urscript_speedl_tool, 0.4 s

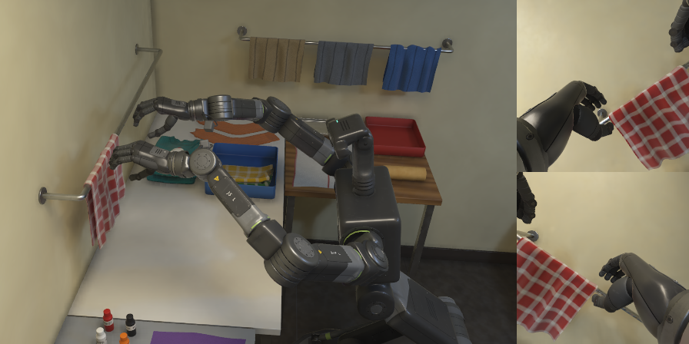R -289 776 1383, -73 68 -6, -68 -73 -6, 40, tips 15 20 124, 21 74 125, 4 74 125, -12 75 121, -28 77 109. L -300 776 1170, -72 68 14, 67 73 -13, 40, tips 15 -19 124, 21 -75 125, 4 -75 125, -12 -75 122, -27 -77 109. Base. Camera 1246, 2 55 83, 100 -4 0

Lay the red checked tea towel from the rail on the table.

speedl(in_tool([-0.003, 0.040, 0.034, -0.01, 0.00, 0.00]), a=5) # right
rq_move(150) # right
set_thumb([0.000, 0.000, 0.000]) # right
set_index([0.000, 0.000, 0.000]) # right
set_middle([0.000, 0.000, 0.000]) # right
set_ring([0.000, 0.000, 0.000]) # right
set_little([0.000, 0.000, 0.000]) # right
speedl(in_tool([-0.011, -0.040, 0.033, 0.00, 0.00, 0.00]), a=5) # left
rq_move(149) # left
set_thumb([0.000, 0.000, 0.000]) # left
set_index([0.000, 0.000, 0.000]) # left
set_middle([0.000, 0.000, 0.000]) # left
set_ring([0.000, 0.000, 0.000]) # left
set_little([0.000, 0.000, 0.000]) # left
set_base([0.000, 0.000, 0.000])
